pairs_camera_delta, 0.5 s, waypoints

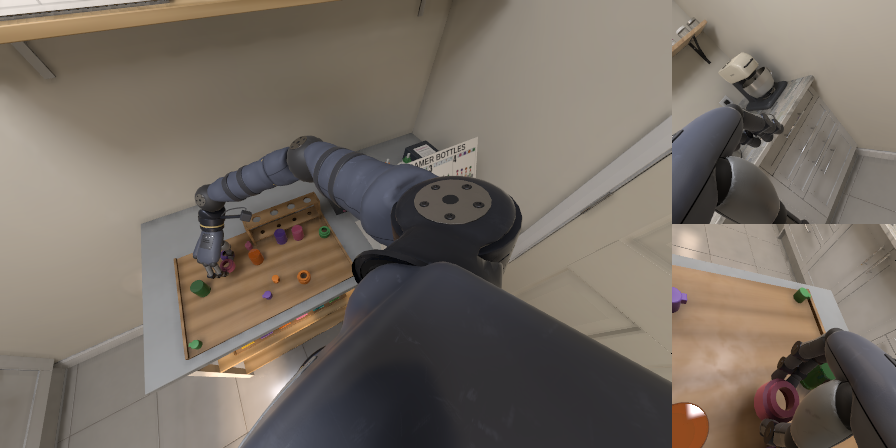R -340 129 696, 0 57 82, -22 80 -56, 34, tips 15 21 124, 24 70 125, 7 70 125, -10 41 57, -22 41 51. L -553 336 152, -33 46 83, 90 41 13, 96, tips 15 12 123, 21 -106 124, 4 -106 125, -13 -107 122, -28 -104 102. Base. Head -54 55. Camera 702, 0 -57 -82

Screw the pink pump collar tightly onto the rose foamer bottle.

R: position x=+32 y=-81 z=-70 rotation rx=-0.1 ry=+0.0 rz=+0.0 grip=-15 thumb thumb_x=+1 thumb_y=+21 thumb_z=-5 index index_x=-1 index_y=-9 index_z=-2 middle middle_x=+0 middle_y=-11 middle_z=-3 ring ring_x=-1 ring_y=+1 ring_z=-1 little little_x=+0 little_y=+0 little_z=+0 | L: position x=+1 y=+0 z=+0 | base forward=+0 left=+0 turn_left=+0.0 | head pan=+0.1 tilt=+0.0
